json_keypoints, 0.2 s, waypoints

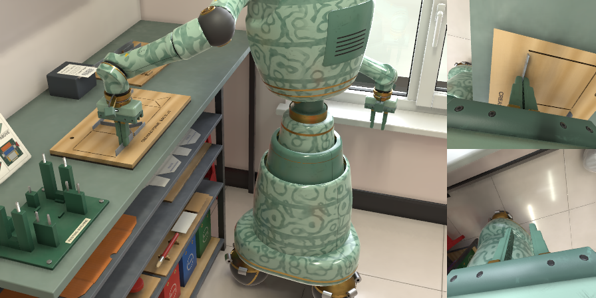R 3 -377 549, 1 1 -100, -87 -50 -1, 30. L 41 654 839, 1 -2 -100, 82 57 0, 1. Base. Camera -1242 1246 1652, 69 -50 -52, -59 -80 -2
{"right": {"points": [2.0, -378.6, 669.1, 24.6, -364.6, 549.5, -18.8, -389.6, 548.8]}, "left": {"points": [39.2, 655.5, 958.8, 49.5, 659.6, 838.9, 32.3, 647.8, 838.8]}, "base": [0.0, 0.0, 0.000]}

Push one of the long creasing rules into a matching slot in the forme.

{"right": {"points": [2.8, -378.5, 668.9, 24.6, -364.5, 549.1, -18.7, -389.8, 548.8]}, "left": {"points": [40.5, 653.4, 953.5, 49.5, 658.0, 833.5, 33.1, 646.5, 833.5]}, "base": [0.2, -0.2, -0.001]}
